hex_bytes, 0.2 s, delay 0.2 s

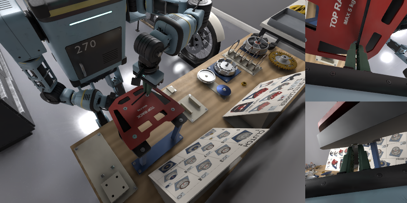R -2 605 413, 85 -46 -26, -29 1 -96, 11. L 3 517 412, 0 100 -1, -76 0 65, 4. Base. Camera 771, 4 82 57, 100 -5 0

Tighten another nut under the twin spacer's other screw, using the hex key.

800800800800800800FF67FC7FE7FC8057EDD8FFFF800800800
